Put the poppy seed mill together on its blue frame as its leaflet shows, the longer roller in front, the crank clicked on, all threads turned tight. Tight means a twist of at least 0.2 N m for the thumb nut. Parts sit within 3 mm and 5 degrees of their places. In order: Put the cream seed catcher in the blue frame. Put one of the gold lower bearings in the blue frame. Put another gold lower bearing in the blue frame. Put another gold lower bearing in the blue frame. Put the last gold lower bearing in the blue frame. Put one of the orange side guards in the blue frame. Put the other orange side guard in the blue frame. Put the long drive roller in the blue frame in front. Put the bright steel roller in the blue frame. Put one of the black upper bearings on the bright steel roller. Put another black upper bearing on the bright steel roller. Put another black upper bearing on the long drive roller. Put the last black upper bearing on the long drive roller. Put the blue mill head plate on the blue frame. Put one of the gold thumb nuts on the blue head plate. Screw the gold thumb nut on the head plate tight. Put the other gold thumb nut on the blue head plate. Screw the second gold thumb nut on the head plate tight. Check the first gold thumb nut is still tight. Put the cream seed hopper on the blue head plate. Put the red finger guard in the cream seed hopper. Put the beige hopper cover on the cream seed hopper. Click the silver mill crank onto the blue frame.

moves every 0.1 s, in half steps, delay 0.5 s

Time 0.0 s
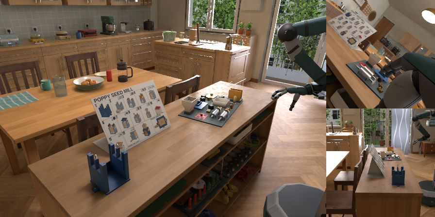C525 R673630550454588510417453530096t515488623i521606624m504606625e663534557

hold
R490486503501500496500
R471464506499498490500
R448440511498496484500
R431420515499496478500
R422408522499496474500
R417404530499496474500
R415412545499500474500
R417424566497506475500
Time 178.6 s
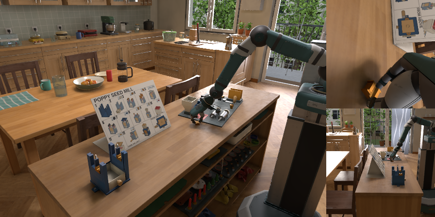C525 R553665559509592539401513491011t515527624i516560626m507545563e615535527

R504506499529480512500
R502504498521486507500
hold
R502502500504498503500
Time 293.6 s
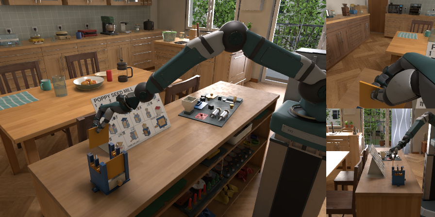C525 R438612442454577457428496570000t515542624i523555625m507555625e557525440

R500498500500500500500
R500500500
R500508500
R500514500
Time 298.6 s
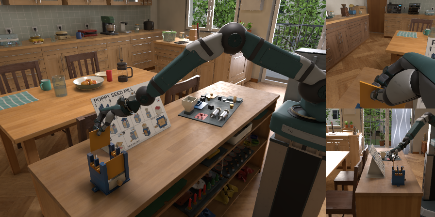C525 R438615441453576456429496570000t515542625i523555626m506555625e556526439

hold
R500502500
hold
R500502500
R500504500
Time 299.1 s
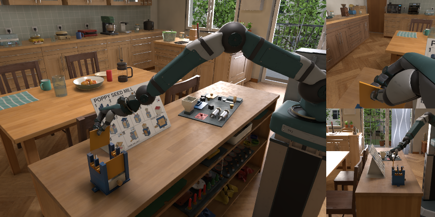C525 R438614442453576456429496571000t515541625i525554625m506555625e557526440

R500504500
hold
hold
R500496500
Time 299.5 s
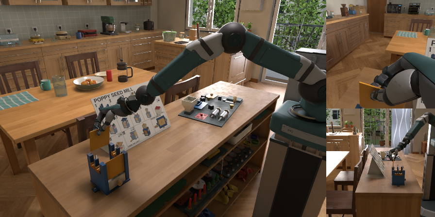C525 R438614442453576456429496571000t515541625i525554625m506555625e556526440

R500494500
hold
hold
hold
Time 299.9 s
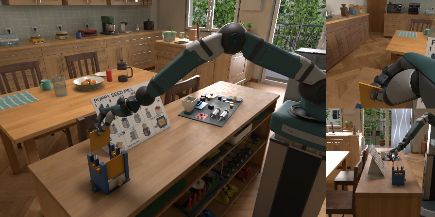C525 R438615442453576456429496571000t515541625i525554626m506555625e556526440

R500498498498500498500
R500498500497502496500
R500498500497502496500
R500498500497502496500
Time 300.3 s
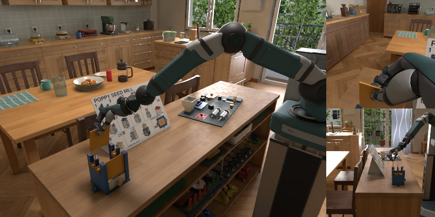C525 R438614442453576456429496571000t515541625i525554626m506555625e557526440

hold
hold
hold
hold
R500502500498502500500
